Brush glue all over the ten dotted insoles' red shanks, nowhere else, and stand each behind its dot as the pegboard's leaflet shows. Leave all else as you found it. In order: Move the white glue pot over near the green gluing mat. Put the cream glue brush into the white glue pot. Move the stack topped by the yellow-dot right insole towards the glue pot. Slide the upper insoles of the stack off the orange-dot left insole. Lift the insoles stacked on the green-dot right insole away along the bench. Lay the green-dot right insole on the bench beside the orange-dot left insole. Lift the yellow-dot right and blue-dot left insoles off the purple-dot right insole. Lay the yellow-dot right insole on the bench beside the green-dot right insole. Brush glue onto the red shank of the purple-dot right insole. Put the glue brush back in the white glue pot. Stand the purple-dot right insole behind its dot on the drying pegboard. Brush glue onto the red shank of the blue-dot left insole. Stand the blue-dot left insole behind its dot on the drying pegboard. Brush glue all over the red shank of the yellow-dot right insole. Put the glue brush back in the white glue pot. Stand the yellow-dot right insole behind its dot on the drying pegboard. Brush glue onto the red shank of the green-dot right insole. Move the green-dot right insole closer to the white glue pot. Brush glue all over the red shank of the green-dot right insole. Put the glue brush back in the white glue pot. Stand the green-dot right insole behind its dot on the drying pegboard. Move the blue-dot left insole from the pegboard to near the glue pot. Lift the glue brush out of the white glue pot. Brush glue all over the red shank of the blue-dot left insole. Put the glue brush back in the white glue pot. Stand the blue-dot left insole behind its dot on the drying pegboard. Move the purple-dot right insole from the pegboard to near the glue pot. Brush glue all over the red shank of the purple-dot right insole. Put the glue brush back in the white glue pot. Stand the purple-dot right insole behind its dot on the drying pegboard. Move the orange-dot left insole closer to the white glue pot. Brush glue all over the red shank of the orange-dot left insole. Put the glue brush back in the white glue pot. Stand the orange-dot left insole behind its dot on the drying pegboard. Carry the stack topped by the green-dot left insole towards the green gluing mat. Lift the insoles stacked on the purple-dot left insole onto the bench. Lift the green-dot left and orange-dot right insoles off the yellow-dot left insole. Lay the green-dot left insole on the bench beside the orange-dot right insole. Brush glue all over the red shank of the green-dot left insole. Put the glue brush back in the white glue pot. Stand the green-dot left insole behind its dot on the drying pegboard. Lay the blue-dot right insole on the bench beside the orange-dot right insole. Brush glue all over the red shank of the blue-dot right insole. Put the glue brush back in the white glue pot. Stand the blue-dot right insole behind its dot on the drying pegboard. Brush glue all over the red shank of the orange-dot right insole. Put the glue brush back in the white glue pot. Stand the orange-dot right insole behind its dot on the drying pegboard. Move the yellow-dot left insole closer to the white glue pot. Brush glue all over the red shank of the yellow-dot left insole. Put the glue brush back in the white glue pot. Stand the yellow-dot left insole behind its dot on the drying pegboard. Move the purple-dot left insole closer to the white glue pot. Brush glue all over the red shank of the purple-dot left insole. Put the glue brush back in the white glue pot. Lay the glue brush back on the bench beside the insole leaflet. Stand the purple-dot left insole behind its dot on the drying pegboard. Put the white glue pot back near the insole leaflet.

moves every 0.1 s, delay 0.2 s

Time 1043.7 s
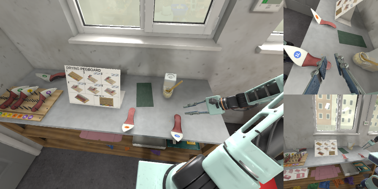C549 R577658348428564527484448584028e603538291 E506549

R503534448512495523500
R503535452512496521500
R502529464509497516500
R500520477505498510500
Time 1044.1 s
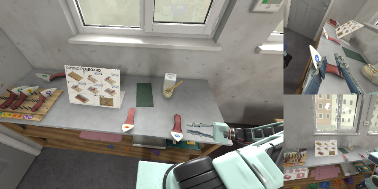C549 R579672325408526528502429571028e627571280 E506549

R500510489502499505500
R500504496
R500501500
hold
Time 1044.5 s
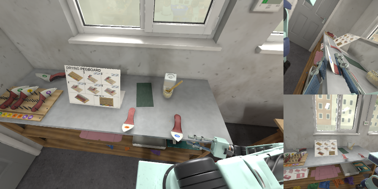C549 R579681313404506527513424563028e631593273 E506549

hold
hold
hold
R500499501
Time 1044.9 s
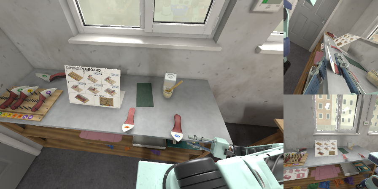C549 R580682313404506527513424564028e631593274 E506549

hold
hold
hold
R493505501500500500497
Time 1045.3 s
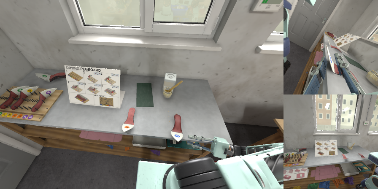C549 R580681313404506527513424564028e631593274 E506549

R486509503500500500497
R480509506500500500497
R477507507
R478504506
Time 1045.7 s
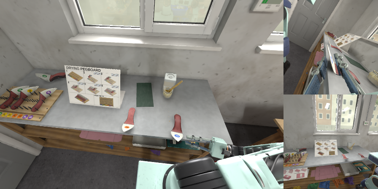C549 R576683314404506527513424564025e631594274 E506549

R483502505
R491501503
hold
R500500500
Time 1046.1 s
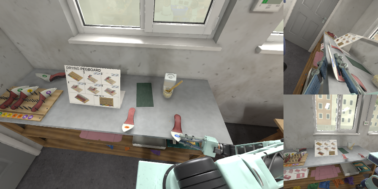C549 R567685316404506527513424564025e631595277 E506549

R500500500500500500475
hold
hold
hold
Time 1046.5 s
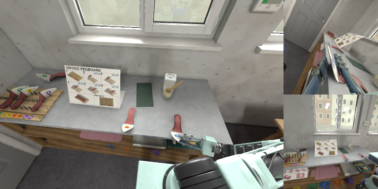C549 R567685317404506527513424564025e631595277 E506549

hold
hold
hold
hold
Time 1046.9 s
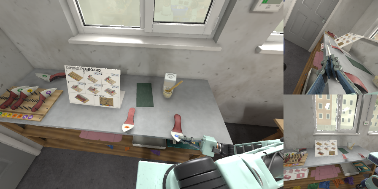C549 R567685317404506527513424564004e631595277 E506549

hold
R500493500
R500483500
R500470500
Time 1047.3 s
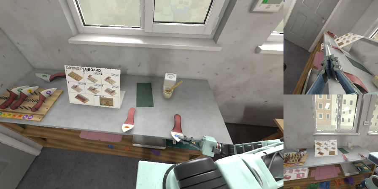C549 R567685317404506527513424564003e631595277 E506549

R499459500
R499453500
R500454500
R500465500
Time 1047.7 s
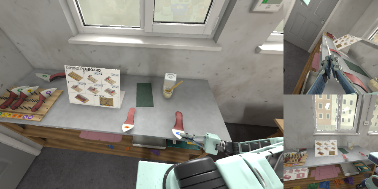C549 R566673317404507527513424564003e630583275 E506549

R500478500
R500489501
hold
hold
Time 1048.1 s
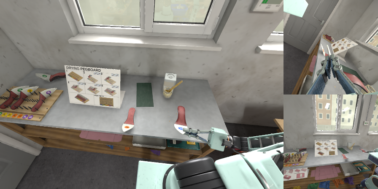C549 R566657317404507527513424564003e627568274 E506549

hold
hold
hold
hold
